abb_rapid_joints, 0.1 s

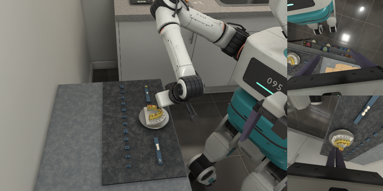R joints 120 27 -120 114 -74 102 -6, 365 -249 952, -8 -57 -82, 99 -14 0, 5. L joints 121 39 -82 115 124 -103 82, 322 137 1094, 0 0 -100, 0 100 0, 128. Torso joints 317. Camera 746 226 1584, -38 -61 -70, -86 51 3
T_ROB_R: MoveAbsJ [120.4,27.3,-119.9,114.4,-73.6,101.6,-6.0], vmax, fine, tool0;
T_ROB_R: g_MoveTo 5.3;
T_ROB_L: MoveAbsJ [121.1,39.1,-82.3,115.4,124.3,-102.9,82.0], vmax, fine, tool0;
T_ROB_L: g_MoveTo 128.0;
Set_torso [317.0];

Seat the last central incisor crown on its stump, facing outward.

T_ROB_R: MoveAbsJ [119.8,27.0,-120.2,114.2,-73.8,101.6,-5.9], vmax, fine, tool0;
T_ROB_R: g_MoveTo 0.4;
